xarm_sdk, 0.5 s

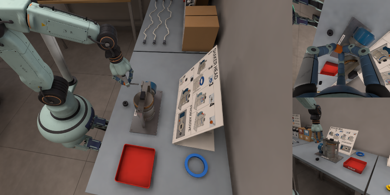R 329 50 172, 10 -1 -99, 99 -12 10, 14, tips 0 -23 146, 10 6 142, -9 6 143. Camera 506 -439 731, -11 58 -81, 99 6 -9
arm.set_servo_cartesian([329.4, 50.0, 172.1, 174.2, 0.0, 83.0])
arm.set_gripper_position(83)
arm.move_thumb(0.0, -22.6, 145.6)
arm.move_index(9.6, 5.8, 142.5)
arm.move_middle(-9.4, 5.7, 142.6)

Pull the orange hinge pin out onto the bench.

arm.set_servo_cartesian([323.8, 52.7, 172.0, 174.4, 0.0, 83.0])
arm.set_gripper_position(85)
arm.move_thumb(0.0, 0.2, 133.5)
arm.move_index(-20.4, -9.0, 115.9)
arm.move_middle(20.7, -9.9, 115.9)
